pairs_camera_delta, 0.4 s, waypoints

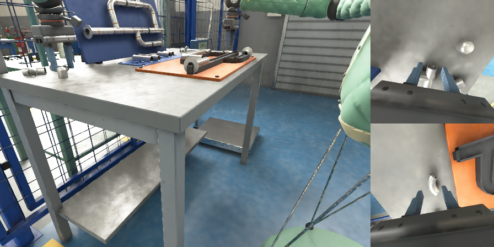R 243 -438 1122, -1 90 43, -53 36 -77, 46. L -407 -192 680, 0 91 42, -42 38 -82, 46. Camera 943, 1 -90 -43

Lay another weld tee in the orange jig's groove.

R: position x=+0 y=+0 z=+0 rotation rx=+0.1 ry=+0.1 rz=+0.1 | L: position x=+0 y=+2 z=+1 rotation rx=+0.1 ry=+0.0 rz=+0.1 grip=-40
